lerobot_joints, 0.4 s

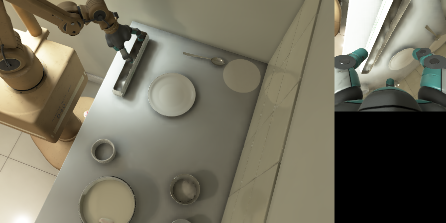R joints -41 13 150 -18 71 44, 386 232 1040, 44 1 -90, 90 0 44, 100, tips 0 -60 120, 52 30 120, -52 30 120. Torso joints 175. Camera 774 -389 2203, -12 34 -93, 94 35 1
{"j1.pos": -41.4, "j2.pos": 12.7, "j3.pos": 149.9, "j4.pos": -17.5, "j5.pos": 70.6, "j6.pos": 44.1, "grip.pos": 75, "thumb_x.pos": 0.0, "thumb_y.pos": -60.3, "thumb_z.pos": 119.9, "index_x.pos": 52.1, "index_y.pos": 30.1, "index_z.pos": 119.9, "middle_x.pos": -52.1, "middle_y.pos": 30.1, "middle_z.pos": 119.9, "t1.pos": 175.4}

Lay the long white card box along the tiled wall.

{"j1.pos": -41.4, "j2.pos": 11.6, "j3.pos": 148.6, "j4.pos": -17.5, "j5.pos": 70.6, "j6.pos": 44.1, "grip.pos": 75, "thumb_x.pos": 0.0, "thumb_y.pos": -60.5, "thumb_z.pos": 119.9, "index_x.pos": 52.4, "index_y.pos": 30.1, "index_z.pos": 119.9, "middle_x.pos": -52.4, "middle_y.pos": 30.1, "middle_z.pos": 119.9, "t1.pos": 135.9}
